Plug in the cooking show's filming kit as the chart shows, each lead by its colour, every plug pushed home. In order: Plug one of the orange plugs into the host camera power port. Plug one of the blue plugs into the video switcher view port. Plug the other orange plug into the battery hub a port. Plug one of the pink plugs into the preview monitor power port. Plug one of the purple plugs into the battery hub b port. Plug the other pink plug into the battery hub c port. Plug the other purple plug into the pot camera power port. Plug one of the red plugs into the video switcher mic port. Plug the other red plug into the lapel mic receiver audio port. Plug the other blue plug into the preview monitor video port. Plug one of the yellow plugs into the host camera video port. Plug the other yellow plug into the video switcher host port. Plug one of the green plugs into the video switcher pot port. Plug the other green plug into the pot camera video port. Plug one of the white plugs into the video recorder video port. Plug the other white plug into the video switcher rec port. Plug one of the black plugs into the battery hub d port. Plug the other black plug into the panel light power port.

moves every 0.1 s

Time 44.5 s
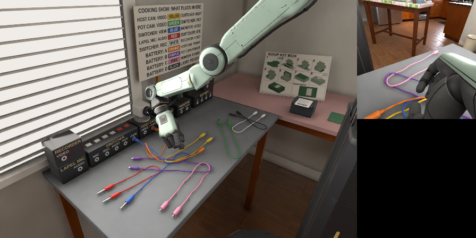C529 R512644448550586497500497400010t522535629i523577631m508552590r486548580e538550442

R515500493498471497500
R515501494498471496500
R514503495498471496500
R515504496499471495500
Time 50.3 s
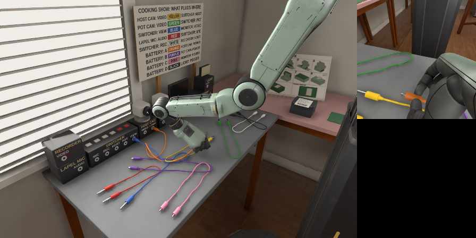C529 R530651458526586544571514431000t522542629i525567631m508555575r486552567e563570418

R501493516505521504500
R501493520503525503500t502513494
R502493523501527503500t502515493i503486492
R503493524500528502500t502517491i503484490
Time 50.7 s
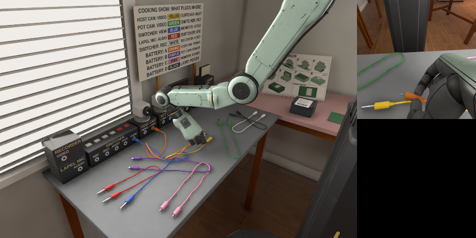C529 R531648466537585537540521411000t522542629i525567631m508555575r486552567e561567426

R504492523498528502500t503520490i504482489
R505491523497528502500t503522488i504480487
R506492523497528502500t504524486i504478485
R507492523497527501500
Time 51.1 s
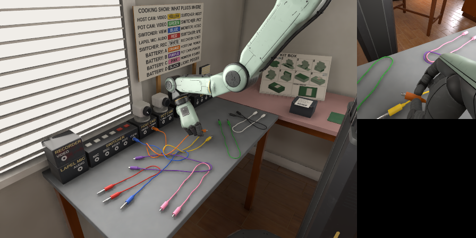C529 R533644475546587515498518402000t522542629i525567631m508555575r486552567e559562440

R508492523497528501500
R508493523497528501500
R508494523497528502500t503521488i504480487
R509494524498528502500t503523486i505478485
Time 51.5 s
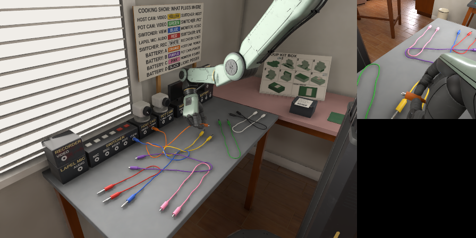C529 R537641485546588490456513411000t522542629i525567631m508555575r486552567e563557453

R509494523499528501500t503521488i504480487
R509495523500528501500t503523487i504478485
R509496523500528501500i505478485
R509496523500528501500
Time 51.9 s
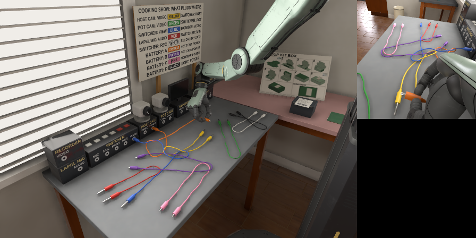C529 R540639494536588470422511439000t522542629i525567631m508555575r486552567e571555460

R510496523500528500500t503523486
R510496523500528500500
R510497523500528501500
R510497522500528501500
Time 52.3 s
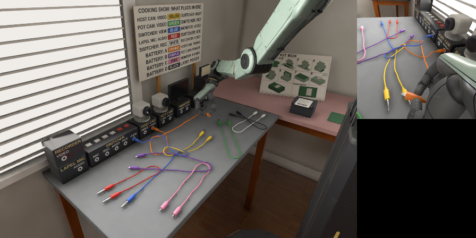C529 R543637504519588457403510478000t522543629i524567631m508555575r486552567e581556462

R509497521501528500500
R509497521501528500500
R509497522501528500500
R508497522500528500500
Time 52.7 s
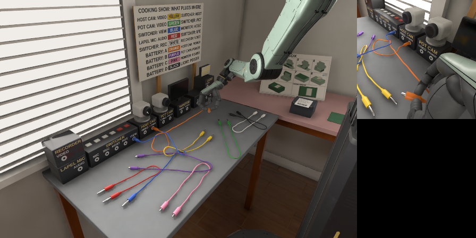C529 R547635514499588453403511522000t522543629i524567631m508555575r486552567e588561457

R507497521500528500500
R507497522501528499500
R507497521501528499500
R506497521501528499500
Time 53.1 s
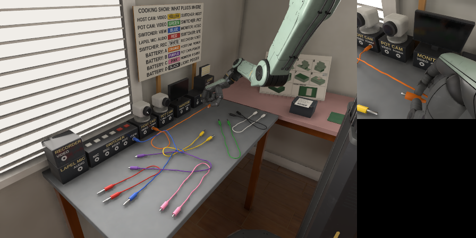C529 R549634524480588457421511561000t522543629i524567631m508555575r486552567e592565449

R505497521501528499500
R504497521501528499500
R504497521501529499500
R503497521501528499500
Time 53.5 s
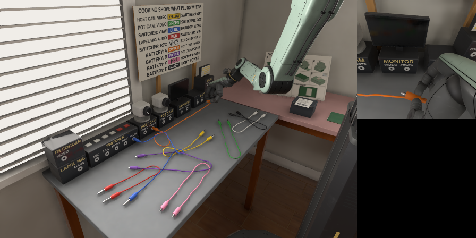C529 R550633534465589470455512589000t522543629i524567631m508555575r486552567e593569441

R502497521501528499500
R501497521500528499500
R500497522501528499500
R500497521501527499500
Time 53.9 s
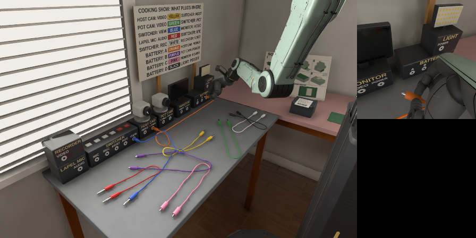C529 R550631545456589488497512599000t522543629i524567631m508555575r486552567e591570437

R500497519501526499500
R499496519501524500500
R498497519501524500500
R498497519501524500500
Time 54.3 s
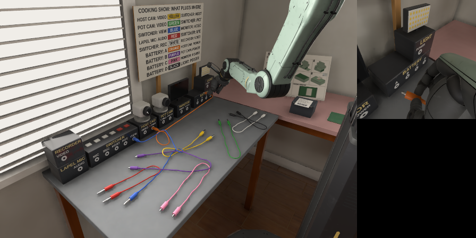C529 R550630554455589506535512593000t522543629i524567631m508555575r486552567e587570438

R497498518501522500500
R497497516501520499500
R498498512500515499500
R499498508500509499500
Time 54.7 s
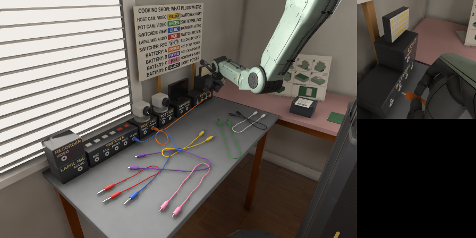C529 R549629562459589519561511579000t522543629i524567631m508555575r486552567e582567443

R500499504
hold
R500500500t503522488
Rt502518491i504482488
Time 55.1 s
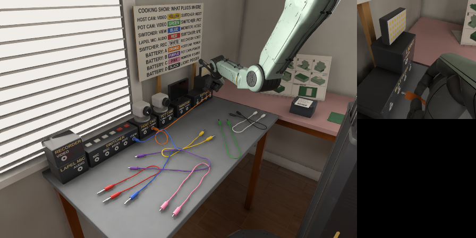C529 R549629563460589521563510577000t522543629i524567631m508555575r486552567e582567444

Rt501513493i503486491m500500498r500501498
Rt501510495i503488493m500500499r500500499
hold
Rm500500501r500500501
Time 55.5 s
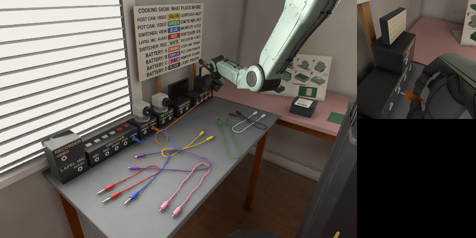C529 R549629563460589521563510577000t523542629i528567631m508555574r486552566e582567444

R500502500
R500508500e500508500
R500515500e500517500
R500522500t501513494i499488492m500500501r500499501e500521500
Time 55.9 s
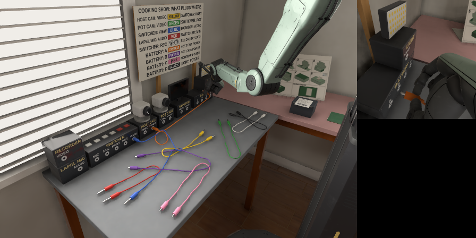C529 R549634563460589521563510577000t523542629i528567631m508555575r486553567e582570444

R500525500t501511495i499489493e500520500
R500523500e500520500
R501520500e500520500
R501519500e500520500
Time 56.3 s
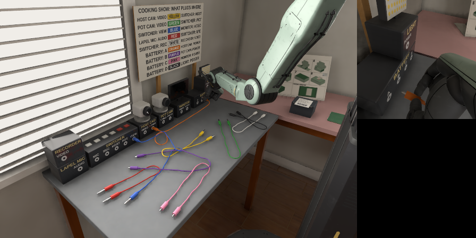C529 R549644563460589521563510577000t523542629i524567631m508555576r486552568e582579444

R500519500e500520500
R500520500e500520500
R500519500e500520500
R500515500e500520499
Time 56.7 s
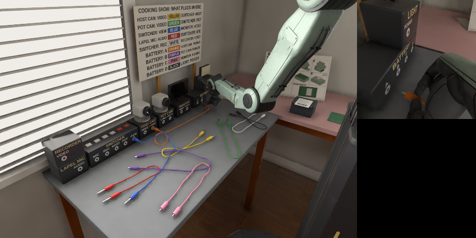C529 R549653563460589521563510577000t523542629i524567631m508555576r486552568e582588444

R500507500e500514499
hold
R500499500
hold
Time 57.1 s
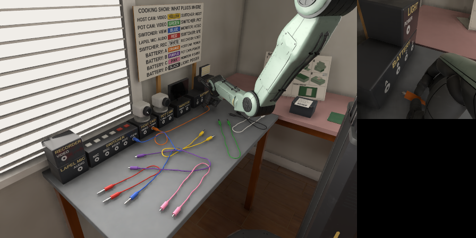C529 R549653563460589521563510577000t523542629i524567631m508555576r486552568e582592444

hold
hold
hold
R496499504498499497500
R492498507496497494500
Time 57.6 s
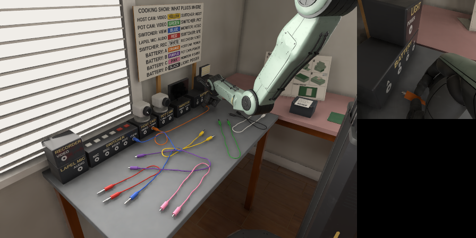C529 R548653564463591519563510577000t523542629i524567631m508555576r486552568e581591445

R490497509494497493500t501512494i503488492
R491498508494497494500t501511495i503489493
R492498507497498496500t501512494i502488492
R494499505
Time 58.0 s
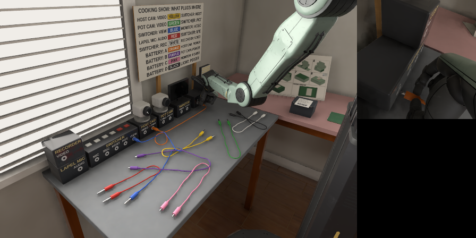C529 R544653567469595511561510579000t523542629i527567631m508555576r486552568e576586453

R496499504t501513493i500487491
R497499503t501511495i501489493
R497500502
R497500502
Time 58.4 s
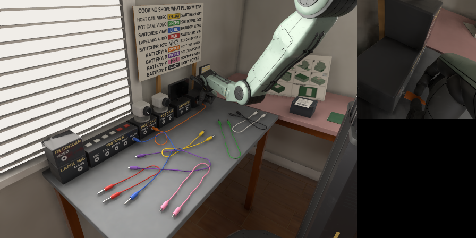C529 R543653568470595511561510579000t523542629i526567631m508555576r486552568e575585455

R497499502t501513494i502486491
Rt502515492i503484489
Rt502518491i502482488
Rt503520489i503480486
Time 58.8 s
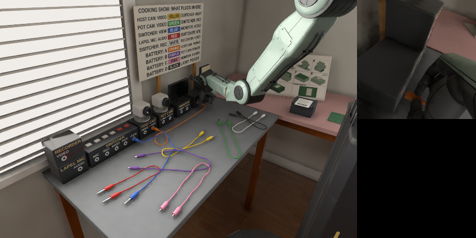C529 R543653568470595511561510579000t522542629i524567631m508555576r486552568e575584455

Rt503522488i505479485
Rt503523487i505477484
R497498502
R495498504
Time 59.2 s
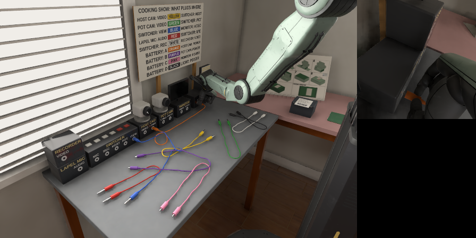C529 R542653568470595511561510579000t522542629i524567632m508555576r486552568e575584456

R494497506
R492497506
R491498507
R491498507
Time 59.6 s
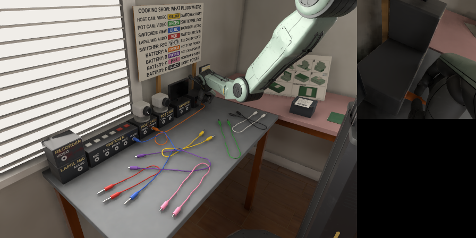C529 R541653570470595511561510579000t521543629i524568632m508555576r486552568e574583458

hold
hold
R496497504
R497498503
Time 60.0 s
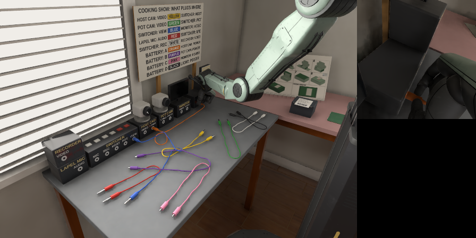C529 R541653570469595511561510579000t520543629i524568632m508555576r486552568e574583458

R497498502
hold
hold
hold
R498499502t503512494i503487492
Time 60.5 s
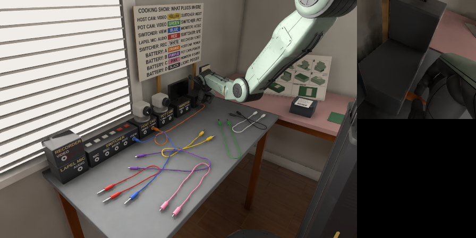C529 R541653570469595511561510579000t521543629i524568632m508555576r486552568e574583457

R499500501t500499500i500499500
R499500500i499500500
Ri499501500
Rt500500499i500502500
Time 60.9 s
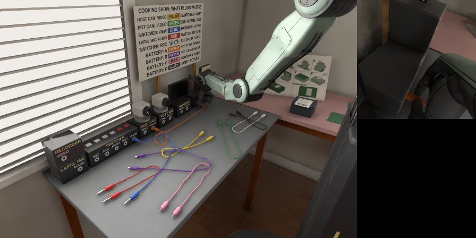C529 R541653570469594512561510579002t520541629i524569632m508555576r486552568e574583457

R500499500t500499500
R501494499t500495500i499505500m500500501r500500501
R503488497t501492500i499509499m500499506r500498505
R507482494t501494500i499507499m500499507r500497508
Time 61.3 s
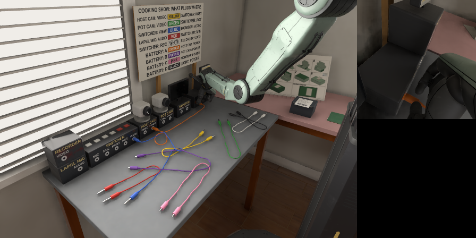C529 R542649569469594512561510579011t521535629i524576631m508554579r486550571e574584456

R510478492t502498500m500500507r500497508
R510481492t501501500m500500507r500499506
R508487494m500499506r500500504
R504494497t500501500m500499505
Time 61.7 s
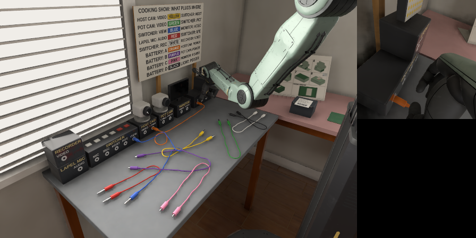C529 R546641566469594512561510579011t522535629i523578631m508553588r486548578e577587451

hold
Rr500500501
hold
B499500500
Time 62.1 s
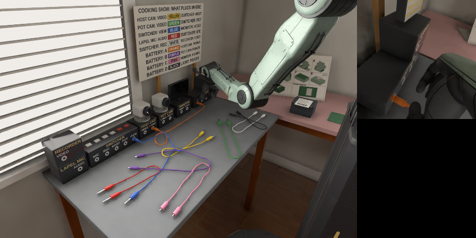C529 R546641566469594512561510579011t522535629i523578631m508553589r486548580e577587451

B491500500
B479500500
B469500500
B467500500
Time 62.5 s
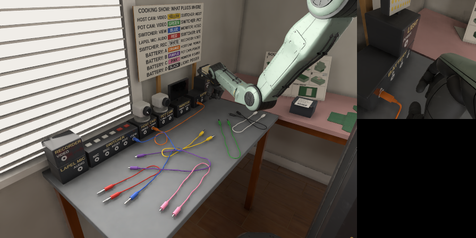C529 R554642560469595511561510579011t522535629i523578631m508553589r486548580e584587447

B474500500
hold
hold
hold
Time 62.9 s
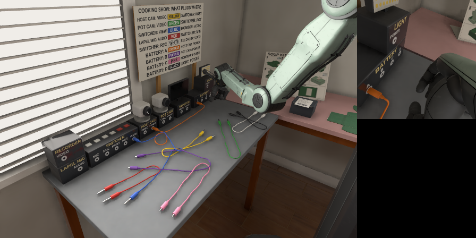C529 R558642558469594512561510579011t522535629i523578631m508553589r486548580e590587443

hold
hold
hold
hold
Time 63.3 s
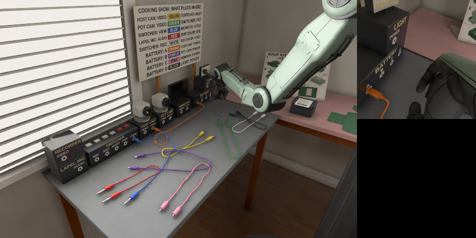C529 R559641558469594512561510579011t522535629i523578631m508553589r486548580e590587444

hold
hold
hold
R498498490500498500500
